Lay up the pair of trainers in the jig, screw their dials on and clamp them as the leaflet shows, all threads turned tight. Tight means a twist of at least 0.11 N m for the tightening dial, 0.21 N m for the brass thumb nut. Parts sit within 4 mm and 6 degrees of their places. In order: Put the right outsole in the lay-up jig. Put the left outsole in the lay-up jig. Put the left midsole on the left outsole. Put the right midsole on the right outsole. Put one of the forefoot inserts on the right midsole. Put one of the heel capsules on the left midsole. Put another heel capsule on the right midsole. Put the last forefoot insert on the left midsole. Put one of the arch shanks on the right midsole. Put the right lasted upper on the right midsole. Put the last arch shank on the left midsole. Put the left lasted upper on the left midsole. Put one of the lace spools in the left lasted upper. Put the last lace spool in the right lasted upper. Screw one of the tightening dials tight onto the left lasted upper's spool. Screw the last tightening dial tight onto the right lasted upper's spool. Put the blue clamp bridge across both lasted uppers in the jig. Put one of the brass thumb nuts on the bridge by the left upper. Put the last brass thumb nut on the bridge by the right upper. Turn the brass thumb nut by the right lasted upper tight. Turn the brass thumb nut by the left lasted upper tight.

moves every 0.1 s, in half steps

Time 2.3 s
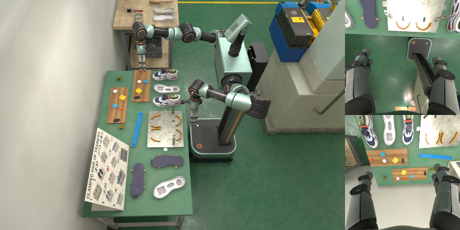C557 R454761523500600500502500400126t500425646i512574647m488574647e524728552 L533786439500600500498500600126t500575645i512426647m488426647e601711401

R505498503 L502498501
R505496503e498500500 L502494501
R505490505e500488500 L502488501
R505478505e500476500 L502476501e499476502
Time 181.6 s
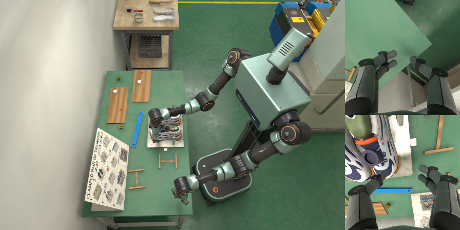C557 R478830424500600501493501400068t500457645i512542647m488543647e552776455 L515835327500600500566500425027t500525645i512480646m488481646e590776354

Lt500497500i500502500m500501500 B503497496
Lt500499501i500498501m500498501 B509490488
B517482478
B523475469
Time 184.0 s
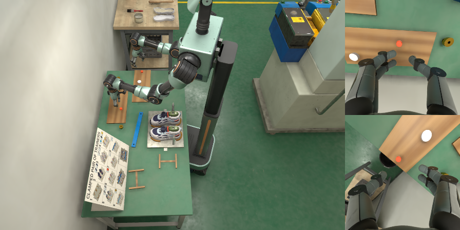C557 R434830589500600500432500426068t500457645i512542647m488543647e511776567 L403835491500600500505500400026t500522646i512479647m488480647e479776464

hold
hold
hold
hold
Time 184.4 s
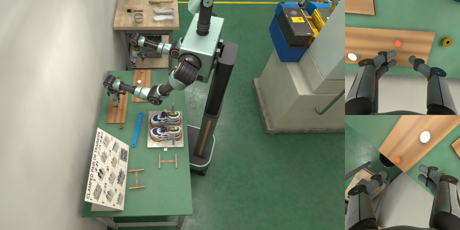C557 R434830589500600501433501426068t500457645i512542647m488543647e511776567 L403835490500600500505500400026t500522646i512479647m488480647e479776464

hold
hold
R504502499t500501500i500499500m500499500 L504502499
R511530503t500509500i500491500m500491500 L507520504
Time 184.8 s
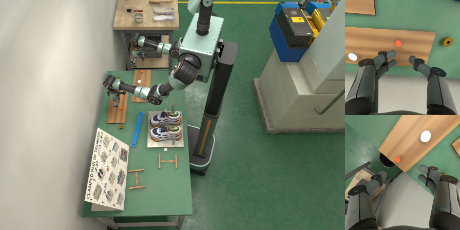C557 R434831589500600501433501426068t500457645i512542647m488542647e511776567 L403835490500600500505500400026t500522646i512479647m488480647e479776464

R519560510t500512500i500488500m500488500 L513540511500502500500
R524572513498502500500t500512500i500488500m500488500 L516548515
R519564512t500512500i500488500m500488500 L516542515
R514540507i500492500 L510524508
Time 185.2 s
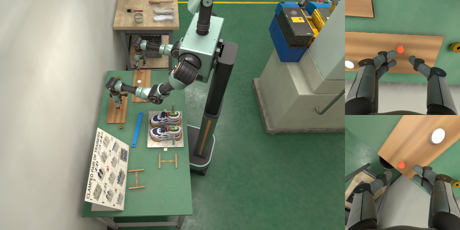C557 R437842591500600500432500427046t500468646i512531647m488531647e514777569 L405843492501600500504500400026t500522646i512479647m488480647e480776466

Rt500507499i500495499m500495499
Rt500503500i500497500m500497500 L501498498
Rt500504499i500496499m500496499
Rt500512496i500490497m500490497
